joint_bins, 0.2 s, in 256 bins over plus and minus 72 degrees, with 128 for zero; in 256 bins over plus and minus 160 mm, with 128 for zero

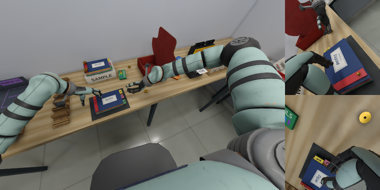R joints 93 56 -109 101 -35 19 -76, 503 -46 92, 15 98 -11, -2 -11 -99, 18, tips 13 24 105, 18 54 106, 4 54 106. L joints 42 49 -28 105 104 -89 4, 473 164 80, -7 1 -100, -38 92 3, 81, tips 13 10 103, 18 -86 105, 3 -89 105. Torso joints 231. Base. Camera 140 -21 544, 54 -17 -82, -25 -97 4

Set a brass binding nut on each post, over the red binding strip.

128 128 128 128 128 128 128 57 128 128 128 128 128 128 128 128 128 128 128 128 128 128 128 128 255 128 128 128 128 128 128 128 128 128 128 143 89 139
